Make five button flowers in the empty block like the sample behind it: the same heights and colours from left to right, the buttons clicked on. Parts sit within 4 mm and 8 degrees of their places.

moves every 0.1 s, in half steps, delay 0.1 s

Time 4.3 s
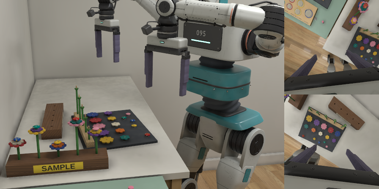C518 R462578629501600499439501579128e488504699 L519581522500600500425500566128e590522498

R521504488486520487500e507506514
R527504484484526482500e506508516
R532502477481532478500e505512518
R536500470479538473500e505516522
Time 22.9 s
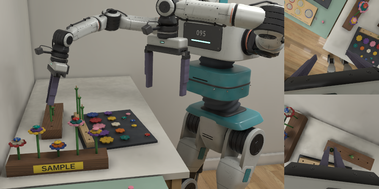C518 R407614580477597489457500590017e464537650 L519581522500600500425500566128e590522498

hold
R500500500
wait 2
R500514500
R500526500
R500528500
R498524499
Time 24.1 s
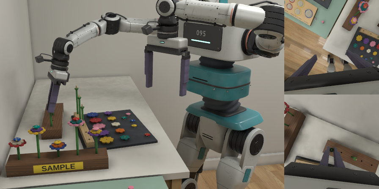C518 R407622580477597489457500590017e463541649 L519581522500600500425500566128e590522498

R500516500
hold
hold
hold
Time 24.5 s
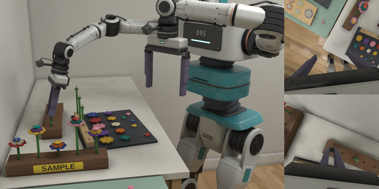C518 R407626580477597489457500590017e463543648 L519581522500600500425500566128e590522498

R500502500500500500515
hold
hold
hold
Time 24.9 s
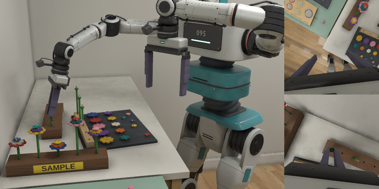C518 R407626580476597489457500590017e463543649 L519581522500600500425500566128e590522498

hold
hold
R500496500
R500486500
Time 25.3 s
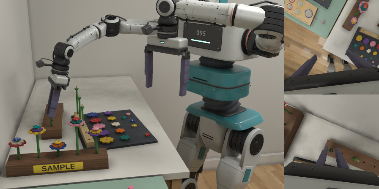C518 R407626580477597489457500590032e463543648 L519581522500600500425500566128e590522498

R502470501
R507456503e500470509
R519448506500500500503
R549460513
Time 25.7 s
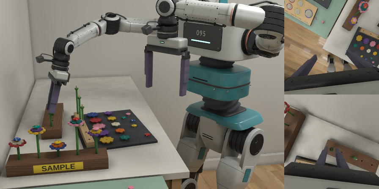C518 R408620580476597489457500590032e463539650 L519581522500600500425500566128e590522498

R575476523501500498505
R588486529
R589488527500500500507e507470553
R585488525
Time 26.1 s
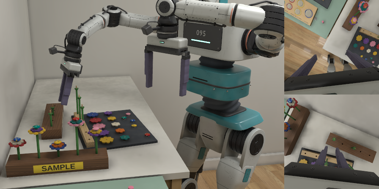C518 R419614584476597489457500590035e463533661 L519581522500600500425500566128e590522498

R578488522
R558494517
R536496512
R517498506
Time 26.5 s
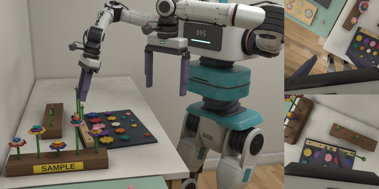C518 R438611589476596488457500590039e465529669 L519581523500600500425500566128e590522498

R506500501
hold
hold
R500500500
hold
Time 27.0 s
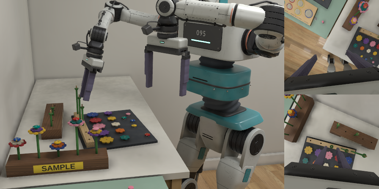C518 R441611590476597489457500590039e465529670 L519581522500600500425500566128e590522498

hold
R496510498500500500497
R495524498500500500494
R493536497
R489542495500500500496
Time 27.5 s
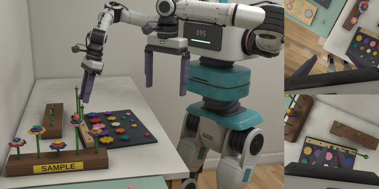C518 R440615589477597489457500590033e465530670 L519581522500600500425500566128e590522498

R489536495
R493528497
R496514498
hold
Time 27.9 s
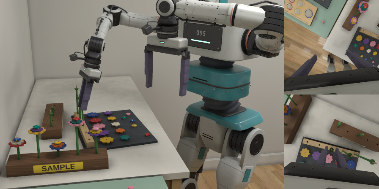C518 R438621589477597489457500590032e464533667 L519581522500600500425500566128e590522498

hold
R502500501500500500478
hold
hold
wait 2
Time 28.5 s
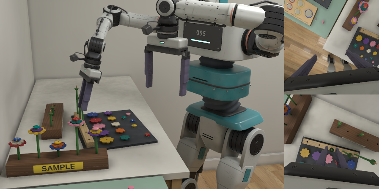C518 R438622589477597489457500590032e464534667 L519581522500600500425500566128e590522498

hold
hold
hold
R498482499e503486499
R498464499
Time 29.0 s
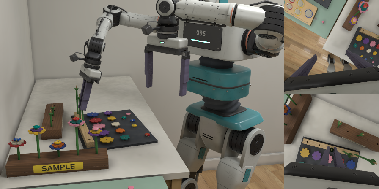C518 R438622589477597489457500590017e464534667 L519581522500600500425500566128e590522498

R497444501
R490434507
R466438522
R440452541
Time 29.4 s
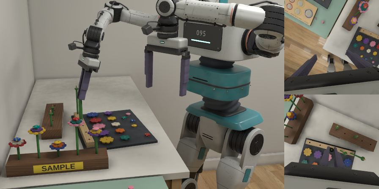C518 R436609590476596488456500590017e465529669 L519581522500600500425500566128e590522498

R424476558e506500536
R418494566e506506536
R421502572e505514537
R426502576e505516537
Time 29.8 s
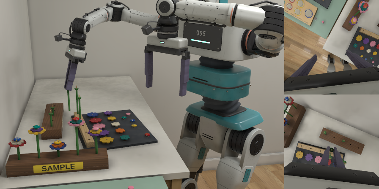C518 R422604601477597488457500590017e466529677 L519581522500600500425500566128e590522498

R432500583e507514538
R436500588e511512540
R443502593
R449502593
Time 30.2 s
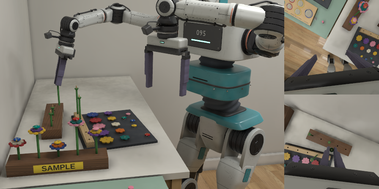C518 R405605621477597488456501590017e468532686 L519581522500600500425500566128e590522498

R454502591
R462504584
R475514559
R487522534
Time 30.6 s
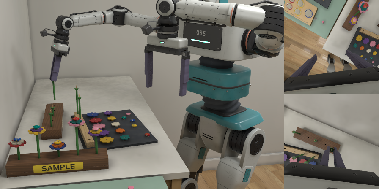C518 R396606640477597488457501590017e470536694 L519581522500600500425500566128e590522498

R494516513
R498506504
hold
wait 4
R500514500
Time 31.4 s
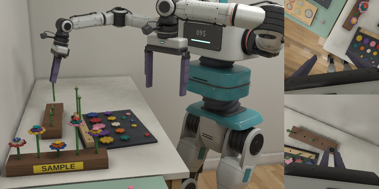C518 R395608643477597489457500590017e471538695 L519581522500600500425500566128e590522498

R500528500499500502500
R500530500
R500526500
R501526498e499502497
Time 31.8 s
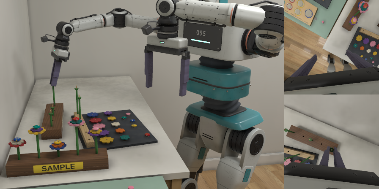C518 R395612643476596489457500590017e471539695 L519581522500600500425500566128e590522498

R501530498e498498495
R500528500e499502497
R500526500
R500518500
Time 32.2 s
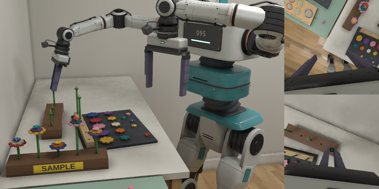C518 R395619642476596488457500590017e470540695 L519581522500600500425500566128e590522498

R500506500
hold
hold
hold
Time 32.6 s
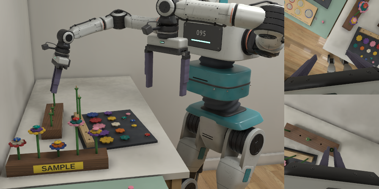C518 R395621642476596488457500590017e470540694 L519581522500600500425500566128e590522498

hold
R500502500500500500515
hold
hold
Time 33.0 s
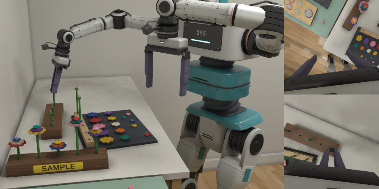C518 R395621642476596488457500590017e470540695 L519581522500600500425500566128e590522498

hold
hold
R500500500
R500496500
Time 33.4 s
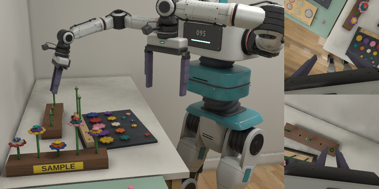C518 R395621642476596488457500590032e470540695 L519581522500600500425500566128e590522498

R500482500
R501468498
R508452493
R519446482500500500503
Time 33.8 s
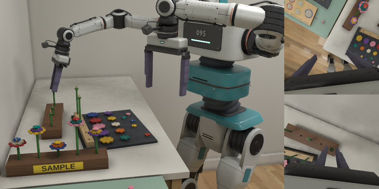C518 R395619643476596488457500590032e471540695 L519581522500600500425500566128e590522498

R541456463
R561472447
R571478435501500498500e503484499
R572478434e498482490
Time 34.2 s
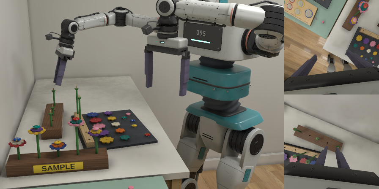C518 R404608635475596488457500590035e472537697 L519581522500600500425500566128e590522498

R571478435e496480485
R571478435501500498504
R573478436
R571480435
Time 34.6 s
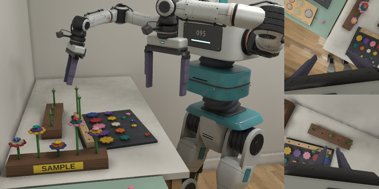C518 R419604621476596489457499590039e471533694 L519581522500600500425500566128e590522498

R564496441
R553512451
R532524473
R513528491e497500492
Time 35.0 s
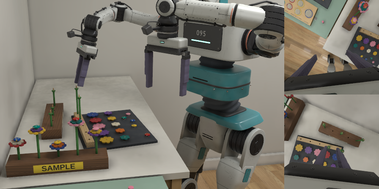C518 R433602608476596489457499590039e469531688 L519581522500600500425500566128e590522498

R503518499
R501506498
hold
hold
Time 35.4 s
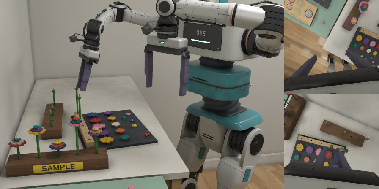C518 R435606607476597489457500590039e468531687 L519581523500600500425500566128e590522498

hold
R496510500500500500497
R492524499500500500494
R491536496
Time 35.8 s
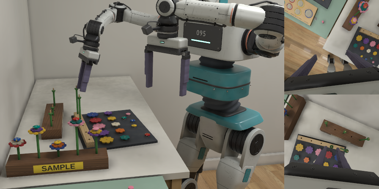C518 R435607607476597489457500590039e468531686 L519581522500600500425500566128e590522498

R491542496
R491536496
R493528497
R497514497
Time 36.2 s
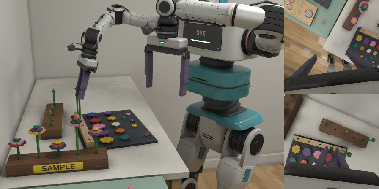C518 R432616606477597489457500590033e467534684 L519581522500600500425500566128e590522498

hold
hold
R500500500498500499477
hold
hold
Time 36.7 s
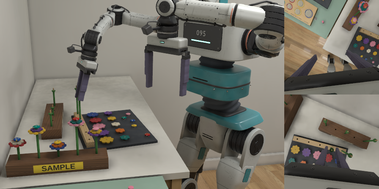C518 R432617606477597489457500590033e467534684 L519581522500600500425500566128e590522498

hold
hold
hold
R500486500
R500470500
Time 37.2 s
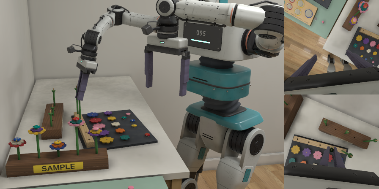C518 R432617606477597488457500590017e467534684 L519581522500600500425500566128e590522498

R498454499
R491446496e503474493
R466450483e497474472
R439460470
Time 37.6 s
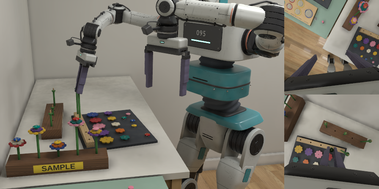C518 R431608605477597488457501590017e468531685 L519581523500600500425500566128e590522498

R422472465
R415480466
R418488474
R426496480501500503500
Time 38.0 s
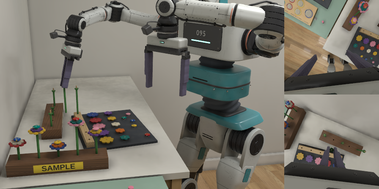C518 R416601598478597489457501590017e465529673 L519581522500600500425500566128e590522498

R448510488
R472520494
R487516499
hold
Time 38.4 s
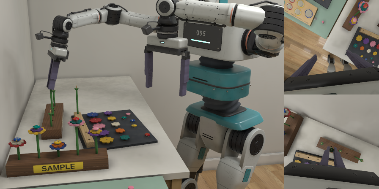C518 R405602595477597489457500590017e464532663 L519581522500600500425500566128e590522498

hold
hold
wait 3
R502514501498500499500e500502504
R503528503e499504506
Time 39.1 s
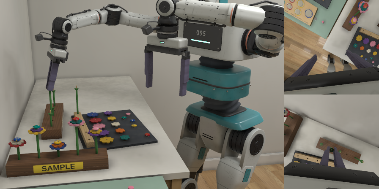C518 R404603595477597489457500590017e464532663 L519581522500600500425500566128e590522498

R503532503
R502528501
R500528500
R499530502
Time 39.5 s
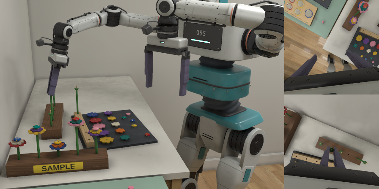C518 R404609595477597488457501590017e463534664 L519581522500600500425500566128e590522498

R500544504
R502548505501500498500
R503538503
hold
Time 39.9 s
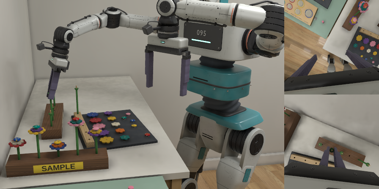C518 R404613595476596487457501590018e463536664 L520581522500600500425500566128e590522498

hold
hold
hold
R502498505
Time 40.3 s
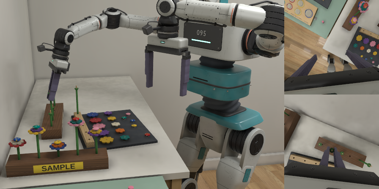C518 R404614595475596487457501590017e463536665 L520581522500600500425500566128e590522498

R502478505
R506450501
R517430501e507464510
R531422505
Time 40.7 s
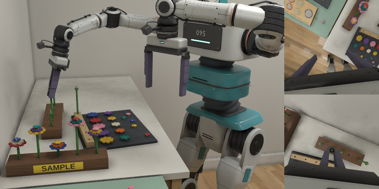C518 R405609596477596488457501590017e463535666 L519581522500600500425500566128e590522498

R532428508
R497470501
R462516492
R465540491
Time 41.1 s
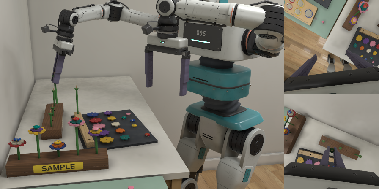C518 R409596597476596488457501590017e465529668 L520581523500600500425500566128e590522498

R484540497
R497522501
R499508502
hold
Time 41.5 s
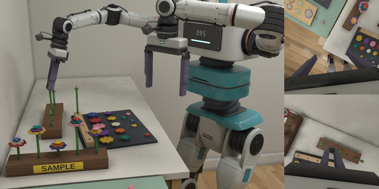C518 R404603596477596488457501590017e464532665 L519581523500600500425500566128e590522498

hold
hold
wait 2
R500510500
R503522499499500502500
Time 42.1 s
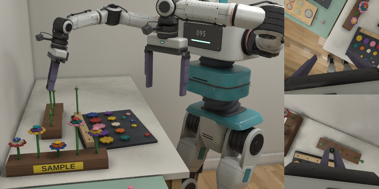C518 R404604596476596488457501590017e464532665 L519581522500600500425500566128e590522498

R503532499e500504504
R502536501499500502500
R501530498497500503500
R503524499
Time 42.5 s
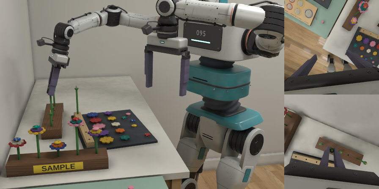C518 R404609596475596487457501590017e463534665 L519581522500600500425500566128e590522498

R500512500
R500506500
hold
hold
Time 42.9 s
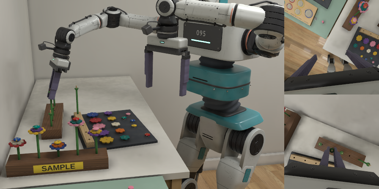C518 R404613596474596486457501590017e463535666 L519581522500600500425500566128e590522498

hold
R500506500
R499512502
R499522502
R500528500
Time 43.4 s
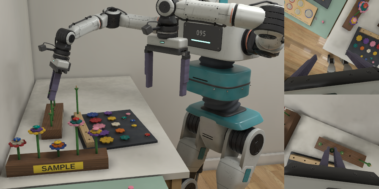C518 R404614596475596486457501590017e463536666 L519581522500600500425500566128e590522498

R500530500
R500526500
R500516500
hold
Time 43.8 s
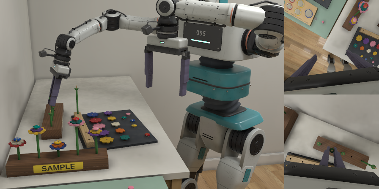C518 R404620596475596486457502590017e463539666 L519581522500600500425500566128e590522498

hold
R500500500500500500515
hold
hold
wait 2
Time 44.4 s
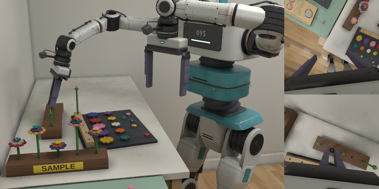C518 R404621596474596486457501590020e463539665 L519581522500600500425500566128e590522498

hold
R500496500
R500482500
R500464500
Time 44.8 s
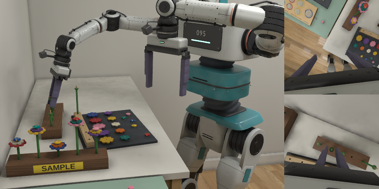C518 R404621596475596486457501590032e463539666 L519581522500600500425500566128e590522498

R500446500
R505438504500500500503e505470509
R524446529e509470539
R546458554503500499505e516474571
